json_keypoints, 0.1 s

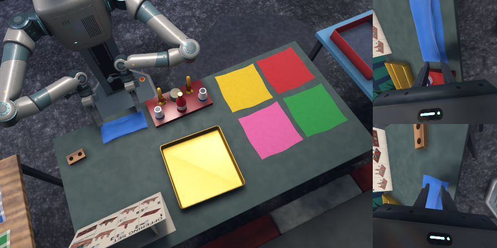R 498 -122 58, 57 -5 -82, -82 6 -58, 36. L 509 95 58, 57 -5 -82, -82 7 -57, 36. Base. Camera 1208 123 1274, -38 13 -92, 41 91 -4
{"right": {"points": [429.5, -116.4, 155.9, 521.2, -123.7, 73.9, 475.5, -120.3, 41.6]}, "left": {"points": [440.0, 100.5, 156.5, 485.7, 96.8, 42.1, 531.5, 93.0, 74.2]}, "base": [0.0, 0.0, 0.000]}

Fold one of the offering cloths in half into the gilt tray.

{"right": {"points": [421.7, -115.8, 167.0, 513.3, -123.3, 84.9, 467.5, -119.9, 52.7]}, "left": {"points": [432.5, 101.0, 167.5, 478.1, 97.6, 53.1, 523.9, 93.7, 85.2]}, "base": [0.0, 0.1, 0.000]}
